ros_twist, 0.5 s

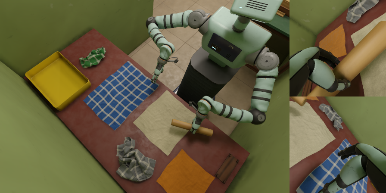R 426 -217 173, 0 0 -100, 99 14 0, 81, tips 13 -10 103, 18 89 104, 3 90 105. L 523 165 114, 0 0 -100, -90 -43 0, 37, tips 13 -16 104, 17 -65 105, 3 -65 105. Base. Camera 927 111 1178, -30 -27 -91, -68 73 1

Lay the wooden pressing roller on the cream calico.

right_twist: {linear: {x: 0.000, y: -0.001, z: 0.000}, angular: {x: 0.00, y: 0.00, z: 0.00}}
right_gripper: {position: 0.081}
right_thumb: {thumb_x: 0.000, thumb_y: 0.000, thumb_z: 0.000}
right_index: {index_x: 0.000, index_y: 0.000, index_z: 0.000}
right_middle: {middle_x: 0.000, middle_y: 0.000, middle_z: 0.000}
left_twist: {linear: {x: -0.019, y: -0.154, z: -0.022}, angular: {x: -0.01, y: 0.01, z: -0.53}}
left_gripper: {position: 0.022}
left_thumb: {thumb_x: 0.000, thumb_y: 0.000, thumb_z: 0.000}
left_index: {index_x: 0.000, index_y: 0.000, index_z: 0.000}
left_middle: {middle_x: 0.000, middle_y: 0.000, middle_z: 0.000}
cmd_vel: {linear: {x: 0.000, y: 0.000}, angular: {z: 0.000}}
